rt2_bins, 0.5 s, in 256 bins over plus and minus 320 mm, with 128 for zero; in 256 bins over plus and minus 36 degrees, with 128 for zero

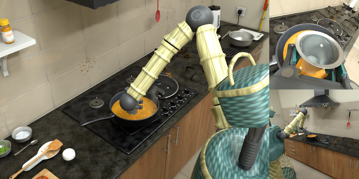R 596 -479 159, 20 -73 -66, -96 -27 0, 70. Base. Camera 162 608 1098, 29 -76 -58, -94 -35 -1

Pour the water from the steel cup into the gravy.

0 128 129 128 128 128 128 118 128 128 128
